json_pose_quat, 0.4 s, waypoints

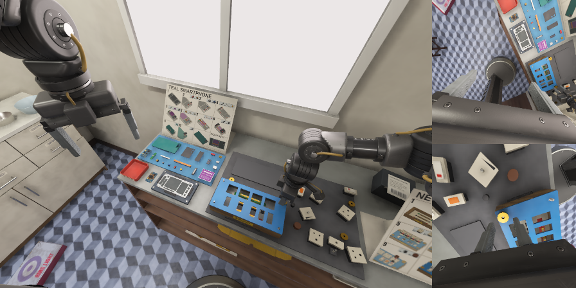R 462 -243 896, 0 0 -100, -89 45 0, 38. L 380 258 1267, 0 0 -100, 48 -88 0, 110. Base. Camera 130 4 1536, 69 4 -72, 6 -100 0
{"right": {"position": [0.462, -0.243, 0.896], "rotation": [0.001, -0.525, 0.851, -0.001], "gripper": 0.038}, "left": {"position": [0.380, 0.258, 1.267], "rotation": [0.000, -0.969, -0.247, 0.001], "gripper": 0.110}, "base": [0.000, 0.000, 0.000]}

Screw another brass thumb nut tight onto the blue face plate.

{"right": {"position": [0.507, -0.170, 0.906], "rotation": [-0.001, -0.777, 0.630, 0.000]}, "left": {"position": [0.380, 0.258, 1.266], "rotation": [0.002, -0.969, -0.246, 0.001]}}
